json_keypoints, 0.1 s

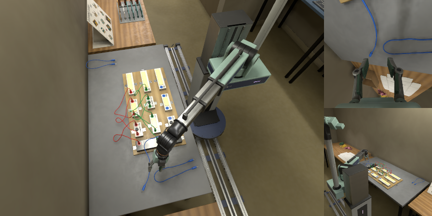R 543 -649 104, 29 -34 -89, 15 94 -31, 50. Base. Camera 760 -663 1096, -50 12 -86, 22 98 0
{"arm": {"points": [507.8, -608.5, 211.0, 537.5, -682.2, 114.5, 547.7, -616.7, 92.9]}, "base": [0.0, 0.0, 0.000]}

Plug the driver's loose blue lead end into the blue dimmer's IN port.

{"arm": {"points": [518.3, -638.8, 198.5, 555.0, -712.5, 104.5, 577.7, -648.4, 88.9]}}
